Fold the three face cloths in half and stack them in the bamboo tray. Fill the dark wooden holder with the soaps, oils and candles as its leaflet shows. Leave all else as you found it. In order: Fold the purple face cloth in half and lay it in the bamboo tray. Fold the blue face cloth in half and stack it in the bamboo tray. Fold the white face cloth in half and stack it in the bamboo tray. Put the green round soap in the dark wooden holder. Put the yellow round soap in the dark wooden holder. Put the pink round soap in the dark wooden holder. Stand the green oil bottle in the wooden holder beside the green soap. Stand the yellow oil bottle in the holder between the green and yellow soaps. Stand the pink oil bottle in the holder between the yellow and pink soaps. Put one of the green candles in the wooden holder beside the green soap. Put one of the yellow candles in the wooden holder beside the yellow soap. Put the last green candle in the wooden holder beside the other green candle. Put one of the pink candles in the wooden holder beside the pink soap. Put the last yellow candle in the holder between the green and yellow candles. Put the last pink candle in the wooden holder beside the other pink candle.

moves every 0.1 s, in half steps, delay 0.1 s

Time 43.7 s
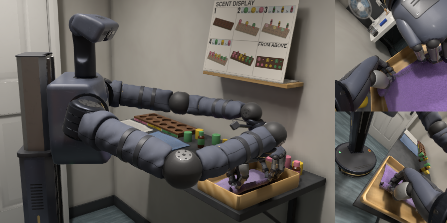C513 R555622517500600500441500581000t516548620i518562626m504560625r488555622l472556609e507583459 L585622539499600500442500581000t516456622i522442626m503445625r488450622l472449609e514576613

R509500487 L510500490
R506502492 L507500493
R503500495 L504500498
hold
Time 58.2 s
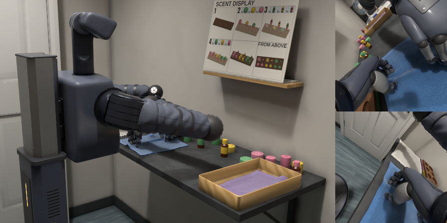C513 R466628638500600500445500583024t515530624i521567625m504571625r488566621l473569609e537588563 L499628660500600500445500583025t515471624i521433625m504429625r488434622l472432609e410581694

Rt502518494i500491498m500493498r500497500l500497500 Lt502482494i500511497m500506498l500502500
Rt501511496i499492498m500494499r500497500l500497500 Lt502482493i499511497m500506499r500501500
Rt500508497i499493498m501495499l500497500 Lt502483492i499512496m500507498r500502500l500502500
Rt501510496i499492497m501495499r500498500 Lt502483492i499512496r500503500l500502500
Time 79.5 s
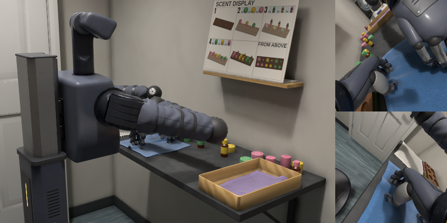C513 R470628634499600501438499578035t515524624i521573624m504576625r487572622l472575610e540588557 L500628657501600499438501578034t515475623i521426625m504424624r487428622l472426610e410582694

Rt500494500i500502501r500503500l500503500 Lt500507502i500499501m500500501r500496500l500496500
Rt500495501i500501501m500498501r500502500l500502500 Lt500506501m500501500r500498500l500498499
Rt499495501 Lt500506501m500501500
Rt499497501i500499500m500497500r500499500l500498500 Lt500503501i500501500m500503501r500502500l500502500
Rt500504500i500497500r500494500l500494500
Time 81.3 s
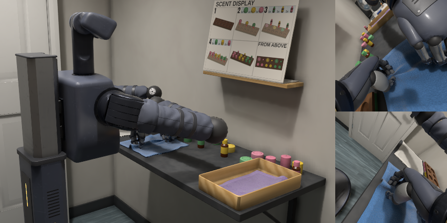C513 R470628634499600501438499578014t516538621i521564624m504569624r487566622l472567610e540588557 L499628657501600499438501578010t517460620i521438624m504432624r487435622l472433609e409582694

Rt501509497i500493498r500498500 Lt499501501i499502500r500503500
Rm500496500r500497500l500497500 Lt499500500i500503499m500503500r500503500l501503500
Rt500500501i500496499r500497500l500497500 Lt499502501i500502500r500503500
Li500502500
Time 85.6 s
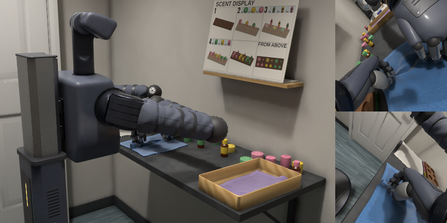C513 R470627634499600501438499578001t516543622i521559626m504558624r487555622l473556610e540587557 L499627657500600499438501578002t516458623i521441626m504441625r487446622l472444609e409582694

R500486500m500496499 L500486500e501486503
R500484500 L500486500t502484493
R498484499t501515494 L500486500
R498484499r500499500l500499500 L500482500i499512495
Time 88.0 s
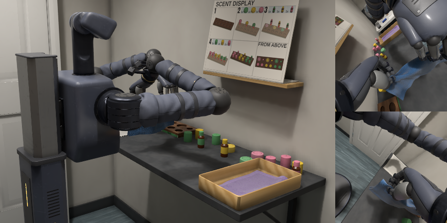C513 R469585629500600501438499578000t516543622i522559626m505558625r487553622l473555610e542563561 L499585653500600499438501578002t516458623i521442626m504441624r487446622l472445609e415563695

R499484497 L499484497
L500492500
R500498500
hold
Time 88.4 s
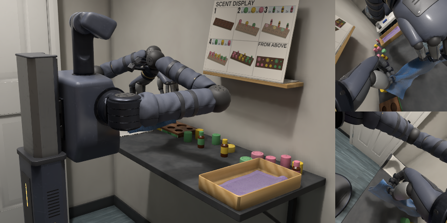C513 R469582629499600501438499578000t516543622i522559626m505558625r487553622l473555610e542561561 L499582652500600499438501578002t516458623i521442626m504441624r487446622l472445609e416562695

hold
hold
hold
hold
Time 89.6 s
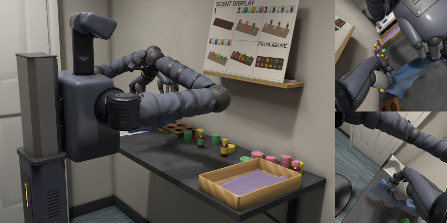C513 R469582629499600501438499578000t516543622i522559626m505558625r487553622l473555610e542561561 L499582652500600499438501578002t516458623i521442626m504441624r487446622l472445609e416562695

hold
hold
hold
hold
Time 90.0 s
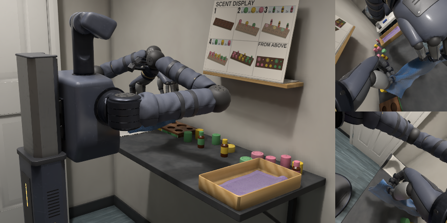C513 R469582629499600501438499578000t516543622i522559626m505558625r487553622l473555610e542561561 L499582652500600499438501578002t516458623i521442626m504441624r487446622l472445609e416562695

hold
hold
B500500494
B500500482
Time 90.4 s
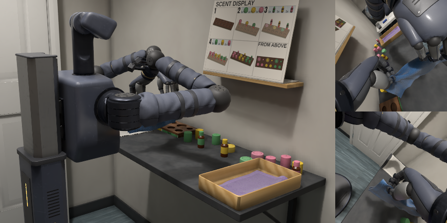C513 R470582629500600501438499579000t516543622i522559626m505558625r487553622l473555610e542561561 L499582652500600499438501579002t516458623i521441626m504441624r487446622l472445609e416562695

B500500468
R502498497 L503500495 B500500456
B500500445
B500500437
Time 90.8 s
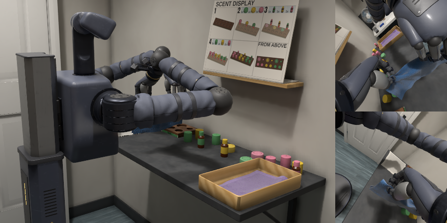C513 R476582623500600501447499585000t516543622i522559626m505558625r487553622l473555610e542561551 L508582643500600499447501585002t516458623i521441626m504441624r487446622l472445609e427562694

R501500498 B500500431
B500500427
Li499513495 B500500425
L499498497 B500500427
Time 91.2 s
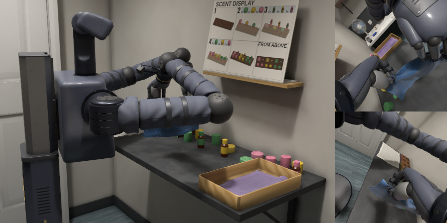C513 R490582607500600501468499595000t516543622i522559626m505558625r487553622l473555610e535561519 L526582619500600499468501595002t517458623i521441626m504441624r487446622l472445609e462562687

B500500431
B500500437
L499500502 B500500446
B500500457
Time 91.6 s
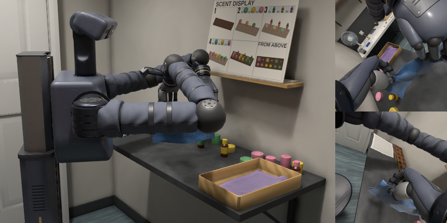C513 R498582592500600501487499599000t515544622i522559626m505558625r487553622l473555610e525561497 L535582597500600499487500599002t517458623i521441626m504442624r487446622l472445609e486562676

B500500469
B500500482
R498500503 L499500504
hold
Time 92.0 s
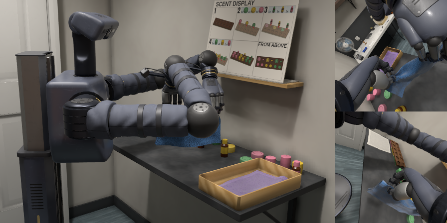C513 R500582587500600501494499600000t515544622i522559626m505558625r487553622l473555610e521561490 L538582590500600500494500600002t517458623i521441626m504442624r487446622l472445609e494562672

hold
hold
hold
hold
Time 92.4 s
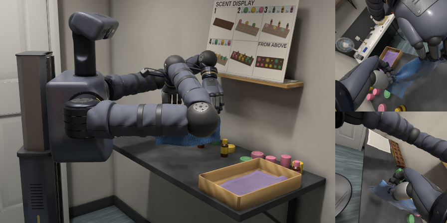C513 R500582588500600501494499600000t515544622i522559626m505558625r487553622l473555610e521561491 L538582590500600499493501600002t517458623i521441626m504442624r487446622l472445609e493562672

hold
hold
hold
hold
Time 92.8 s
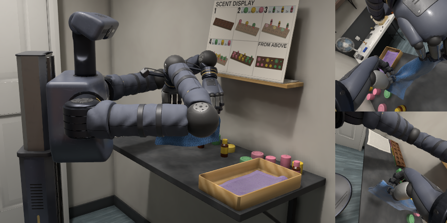C513 R500582588500600501493499600000t515544622i522559626m505558625r487553622l473555610e521561491 L538582590500600499493501600002t517458623i521441626m504442624r487446622l472445609e493562672

hold
R501500498
R507500493500496500500 L506500499500496500500
R512502486500492500500 L512502496500492500500
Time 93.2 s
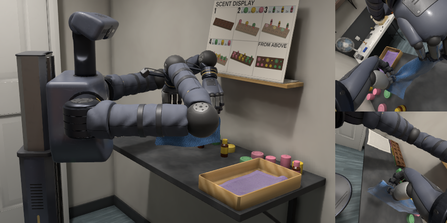C513 R500582587500600501492499600000t515544622i522559626m505558625r487553622l473555610e521561490 L538582590500600499492501600002t517458623i521441626m504442624r487446622l472445609e493562672

R519502479500488500500 L519502493500488500500
R524502475500486500500 L522502493500486500500
R527504475500484500500 L523502494500486500500
R529504471500484500500 L524504492501484498500
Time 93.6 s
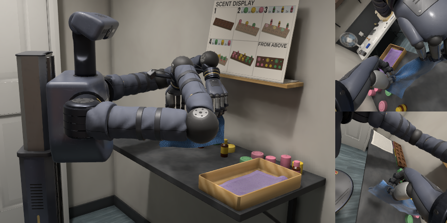C513 R504582583500600501484499599000t515544622i522559626m505558625r487553622l473555610e521564487 L542582589500600499484501599002t517458623i521441626m504442624r487446622l472445609e494561671

R531504468500482500500 L526504491501482498500
R532504466498482499500 L528504490500480500500
R534504465497482501500 L527504489500480500500
R536504464499482502500 L525506488500482500500
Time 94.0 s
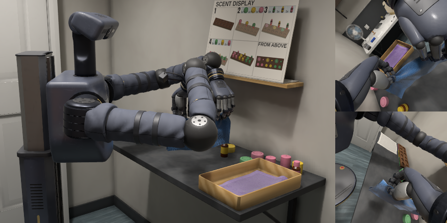C513 R512583575500600500469500595000t516543622i522559626m505558625r487553622l473555610e519568481 L548583587500600500469500595002t517458623i521441626m504442624r487446622l472445609e496561669

R536506464500482500500 L526506486501482498500
R534508465498482499500 L525506485501482498500
R529508464498484499500 L521506483500484500500
R528508466500486500500 L520508482500486500500
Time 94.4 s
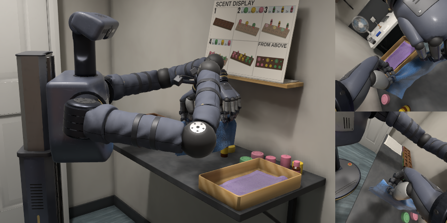C513 R520585567500600500457500590000t516543622i522559626m505558625r487553622l473555610e518571477 L554585583500600500456500590002t516458622i521441626m504441624r487446622l472445609e499560665

R526510465500486500500 L519512479500488500500
R527514463500488500500 L520514477500488500500
R527520463498488499500 L518518476499488497500e510494485
R526524462498488499500 L518524476499488497500
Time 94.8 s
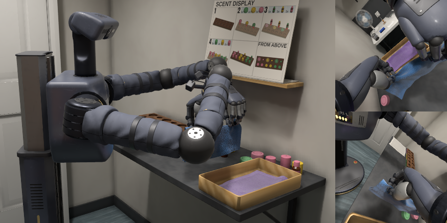C513 R526588559500600500448500585000t516543622i522559626m505558625r487553622l473555610e516574474 L558588578500600500448500585002t516458622i521441626m504441624r487446622l472445609e501559662

R525526464500490500500e490510479 L517526475500490500500
R526526465500492500500e490506479 L518528474500490500500
R525528466500494500500 L520526475
R522526471500494500500 L518526476500496500500
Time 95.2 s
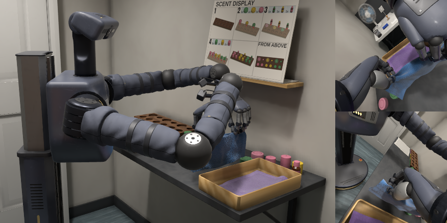C513 R531594551500600500443500582000t516543622i522559626m505558624r487553622l473555610e514577470 L562594573500600500442500582002t516458622i521442626m504441624r487446622l472445609e504561657

R520522475 L517524478
R517520478 L516522477
R515520478 L516520477
R515520478 L515518478
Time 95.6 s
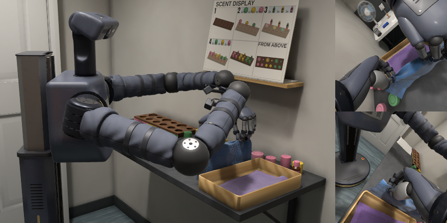C513 R535599545500600500441500581000t516543622i522559626m505558624r487553622l473555610e512579467 L566599568500600500442500581002t516458622i521442626m504441624r487446622l472445609e507563652

R513518480 L513518480
R513518480 L514520483
R515520481 L515520481
R515520481 L515520481
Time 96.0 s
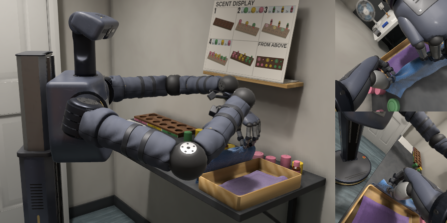C513 R538603541500600500441500581000t516543622i522559626m505558624r487553622l473555610e511581465 L569603563500600500442500581002t516458622i521442626m504441624r487446622l472445609e509565647

R513520480 L515520478
R515520478 L515520478
R516522480 L515522478
R516522480 L516522480
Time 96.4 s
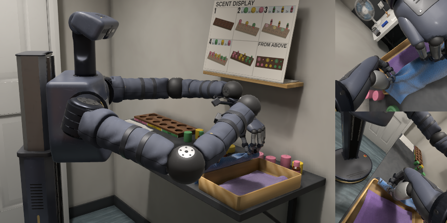C513 R541608536500600500441500581000t516543622i522559626m505558624r487553622l473555610e509583463 L572608559500600500442500581002t516458622i521442626m504441624r487446622l472445609e511567642

R516522480 L516522480
R515522478 L515520481
R513520480 L513520480
R513516480 L513518480
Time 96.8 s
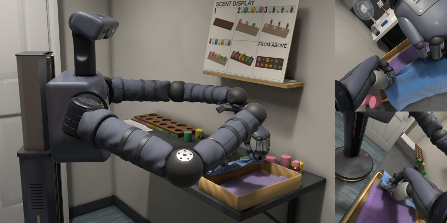C513 R544612532500600500441500581000t516543622i522559626m505558624r487553622l473555610e508584462 L575612555500600500442500581002t516458622i521442626m504441624r487446622l472445609e512569637

R512516482 L514516483
R512514482 L512514482
R513514485 L511514483
R513514485 L511514483
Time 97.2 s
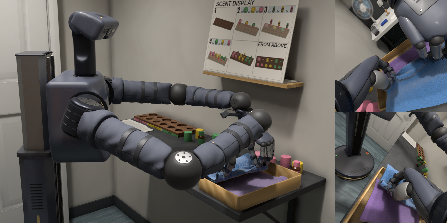C513 R548616528500600500441500581000t516543622i522559626m505558624r487553622l473555610e507585461 L578616550500600500442500581002t516458622i521442626m504441624r487446622l472445609e513572630

R510512485 L512512486
R510510485 L510510485
R513508485 L512506486
R513506485 L511506483
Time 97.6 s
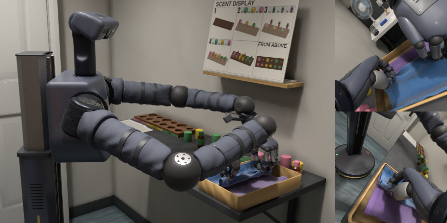C513 R550619524500600500441500581000t516543622i522559626m505558624r487553622l473555610e507586461 L581619547500600500442500581002t516458622i521442626m504441624r487446622l472445609e514573625

R511504483 L511504483
R511502483 L511504483
R512502482 L514502483
R512502482e502490497 L512502482
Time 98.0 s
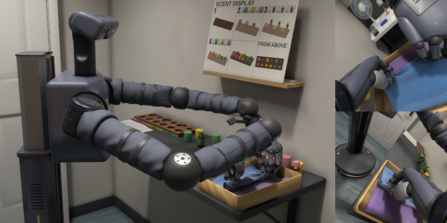C513 R552619521500600500441500581000t516543622i522559626m505558624r487553622l473555610e507585461 L583619544500600500442500581002t516458622i521442626m504441624r487446622l472445609e514573621

R514502483 L514502483
R513502485 L514502483
R510502485 L511502483
R509502487 L509502487
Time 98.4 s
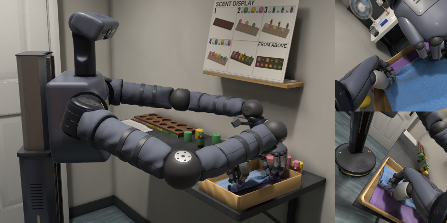C513 R555620517500600500441500581000t516543622i522559626m505558624r487553622l473555610e507584460 L586620539500600500442500581002t516458622i521442626m504441624r487446622l472445609e514573612

R508500488 L507502490
R506500492 L506500492
hold
hold
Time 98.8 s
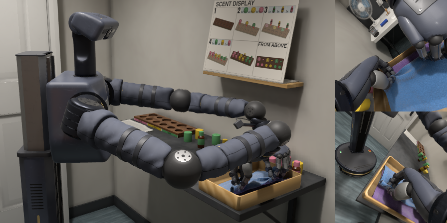C513 R557620515500600500441500581000t516543622i522559626m505558624r487553622l473555610e507584460 L587620537500600500442500581002t516458622i521442626m504441624r487446622l472445609e514573609

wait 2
Rt501512495i499488496 Lt502486495i499511496m501504499
Rt500510496i499489497m500497499 Lt501488495
Rt500509497i499490497 Lt501489496i499510497
R500498500t500502499i499494498m500499500r500502500l500503500 L500498500t500496498i500506498m500503499r500498500l500497500
Rt499493501i499500499m500502500r500507500l500506500 Lt500506501i500500499m500499500r500494500l500493500
R500498500t499491501i499501499m499503500r500507500 L501498498t500509501i500498499m500498500r500493500
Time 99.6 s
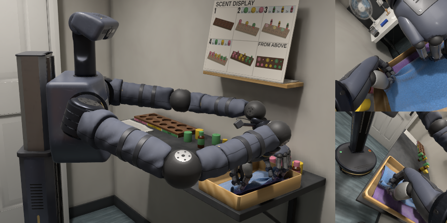C513 R557620515500600500441500581003t516541623i521559626m505558625r487556622l473558610e507584460 L587620538500600500442500581003t515460623i521442625m504441625r487444622l472442609e514573609

R500498500t499491502i499502500l500505500 Lt500509502i500497500l500495500
Ri500502500m500502501 L500498500
Rt500496500i500503500m500503500r500503500l500504500 Lt500504500i500497500m500498500r500497500l500497500
R500498500 Lt500501500i500498500
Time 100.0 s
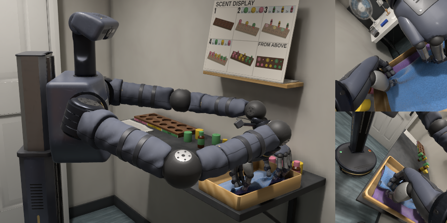C513 R557620515500600500441500581014t515532625i521561625m504561625r487561622l473563610e507584460 L588620537500600500442500581015t515469625i521439625m504439625r487439622l472437609e514573609

Rt500497500i500504500m500504500r500504500l500504500 L500498500t500503499i500496500m500496500r500496500l500496500
R500496500 L500496500t500502500
R501496498t500497500i500503500r500503500l500503500 L501494498t500503500i500497500m500497500r500497500l500497500
R501494498m500501500 L501492498
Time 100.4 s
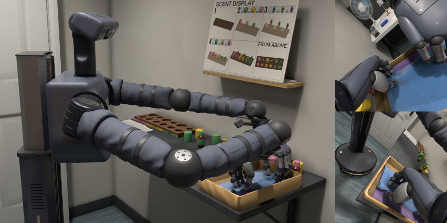C513 R557619515500600500441500581020t515529625i521565625m504565625r487565622l472567610e507583460 L588619537500600500442500581021t515471624i521435625m504435625r487435622l472433609e514573609

R501490498t500498500i500502500m500502500r500502500l500502500 L499490497t500502500i500498500m500498500r500498500l500498500
R502488497i500501500 L502488497i500499500
R502486497t500498500i500502500m500502500r500502500l500502500 L502486497t500502500i500498500m500498500r500498500l500498500
R503484495i500501500 L502484497i500499500
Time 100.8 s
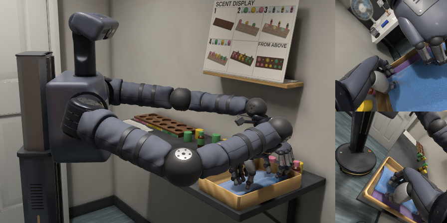C513 R557617514500600500441500581025t515527625i521567625m504567625r487567622l472569610e508582460 L588617537500600500442500581025t515473624i521433625m504433625r487433622l472431609e514571607

R502480497i500502500m500502500r500502499l500502500 L502482497t500502500i500498500m500498500r500498500l500498500e499484494
R501480498i500501500m500501500 L502480497m500499500e500484493
R500478500t501496500i500504500m500504500r500504500l500504500 L501478498t500504500i500496500m500496500r500496500l500496500e501484496
R498476503i500503500 L499476502
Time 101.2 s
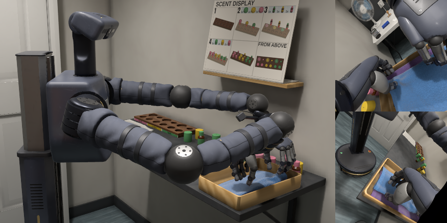C513 R558612514500600500441500581028t515525624i521569625m504569625r487569621l472571610e508580461 L589612536500600500442500581029t515475624i521431625m504431625r487430622l472429609e514568606

R496470507t500494500i500505500m500506500r500505500l500506500 L496470507t500506500i500495500m500495500r500495500l500495500
R493466510t500496500m500504500r500504500 L493466510l500496500
R490464510t500494500i500506500m500505500r500506500l500506500 L490464510t500506500i500494500m500494500r500495500l500494500
R490466510 L489466512m500496500e500476524
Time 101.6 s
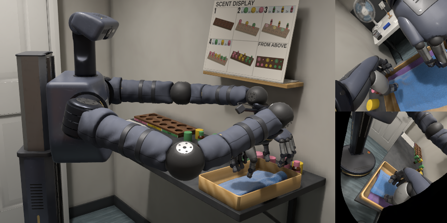C513 R556605515500600500441500581040t515519624i521574625m504575625r487575622l472577610e509578461 L587606538500600500442500581041t515481624i521426625m504426625r487425622l472423609e515565609

R493470510t500494500i500506500m500506500r500506500l500505500 L492470512t500506500i500494500m500494500r500494500l500494500
R494476508m500504500 L494476508
R496486507 L497484505
hold
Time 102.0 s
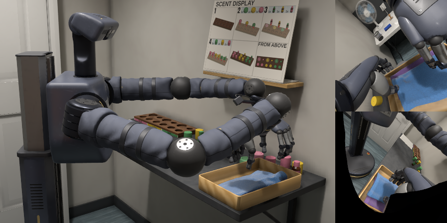C513 R555600517500600500441500581051t515514624i521580625m504580625r487581622l472582610e510576461 L586600539500600500442500581052t515486624i521420625m504420625r487419622l472417609e515561612

R500498500
hold
hold
R492500512500504500500e498496496 L492500509500502500500
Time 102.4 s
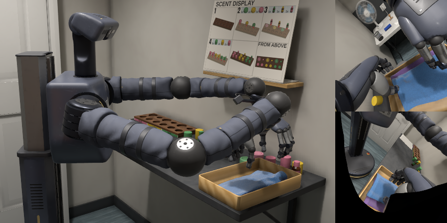C513 R555600517500600500441500581051t515514624i521580625m504580625r487581622l472582610e510576462 L586600540500600500442500581052t515487624i521420625m504420625r487419622l472417609e515561612

R485500526500506500500 L486500517500506500500
R480500537500508500500 L484500528500508500500
R475500544500510500500 L480500530500510500500
R473500547500512500500 L478498533500512500500
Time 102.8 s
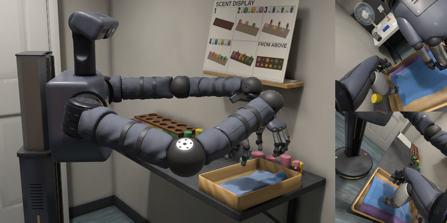C513 R552600523500600500446500584051t515514624i521580625m504580625r487581622l472582610e509576461 L583600544500600500445500584052t515487624i521420625m504420625r487419622l472417609e515561618

R471500550500512500500 L475500536500512500500
R466500557500514500500 L472500541499514502500
R465500563500514500500 L470500545499516502500
R463500565502514501500e504502508 L469500546500516500500
